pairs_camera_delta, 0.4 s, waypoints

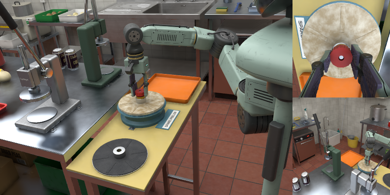R -26 -27 1206, 10 87 48, -92 -10 38, 40. Camera 670, -10 -87 -48

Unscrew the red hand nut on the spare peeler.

position x=+0 y=-3 z=-1 rotation rx=-5.1 ry=-45.6 rz=-24.9 grip=-11
